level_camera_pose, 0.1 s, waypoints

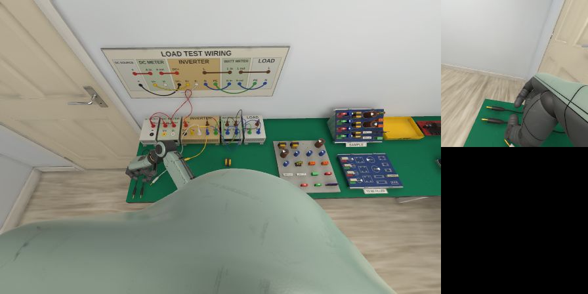R -391 826 263, -19 91 -38, -97 -10 23, 7, tips 22 37 129, 24 75 130, 7 52 90, -13 48 80. Base. Head 15 61. Camera 883, 0 88 48, 100 0 0
R402706316481591462403490523007t500500500i500500500m500500500r500500500 B500500500 E500500

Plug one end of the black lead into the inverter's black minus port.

R400715307482591463403490522006 E501500
